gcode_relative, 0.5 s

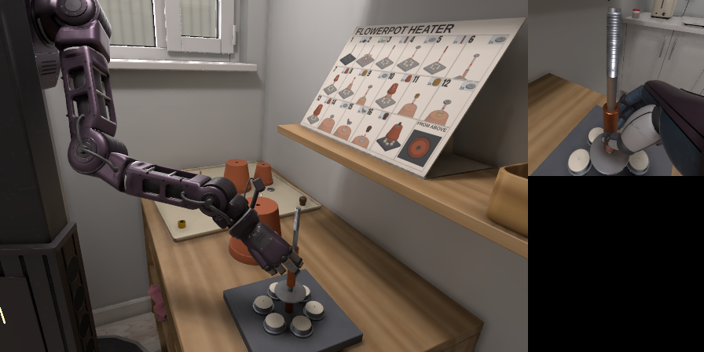R -237 -604 923, 28 -53 -80, -89 -46 0, 11, tips 13 27 104, 20 50 105, 5 50 105, -9 36 47, -18 35 43. Base. Camera -762 -467 1319, 92 -13 -37, -12 -99 5

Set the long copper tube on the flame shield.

G91 G1 X0.4 Y0.2 Z-10.7 A0.0 B0.0 C0.0 S0.0
